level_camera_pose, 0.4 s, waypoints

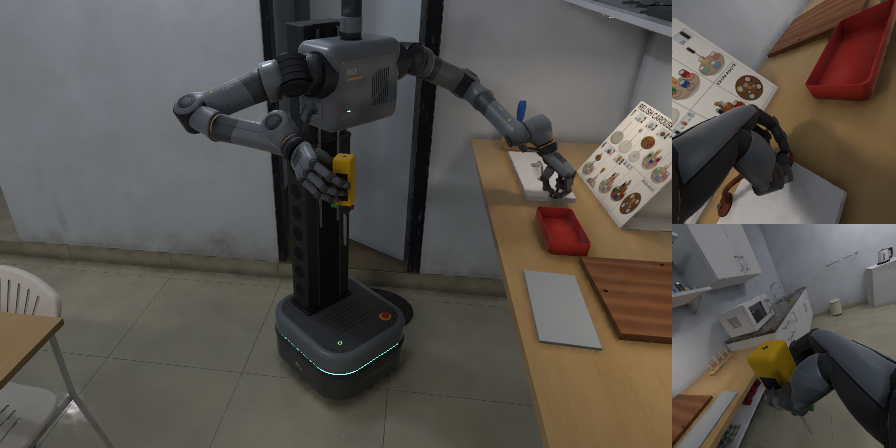R 14 436 978, 84 49 -21, -21 -7 -98, 36, tips 23 19 124, 26 71 125, 6 70 124, -14 68 121. L 689 677 1413, 0 100 0, -72 0 70, 0, tips 17 -36 108, 25 -54 109, 6 -44 70, -13 -40 62. Base. Camera 702, 0 48 88, 100 1 0
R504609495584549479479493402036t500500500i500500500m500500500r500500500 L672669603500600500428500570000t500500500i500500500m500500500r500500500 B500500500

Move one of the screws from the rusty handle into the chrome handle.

R504609495584549479479493402021t501530492i499482496m500492497r500496499 L672664603500600500428500569000t501496499i500502498m500500499r500499499
